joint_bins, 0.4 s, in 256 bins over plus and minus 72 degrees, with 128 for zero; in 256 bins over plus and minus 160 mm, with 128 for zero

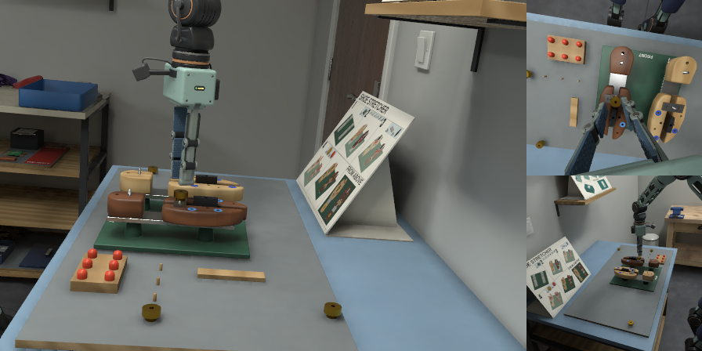R joints -19 40 -39 105 33 48 119, 505 -92 952, 0 0 -100, -40 91 0, 32. Torso joints 413. Base. Camera 544 -1152 1229, 10 96 -25, 99 -7 10

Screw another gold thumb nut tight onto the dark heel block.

128 128 128 128 128 128 128 59 128 128 104 128
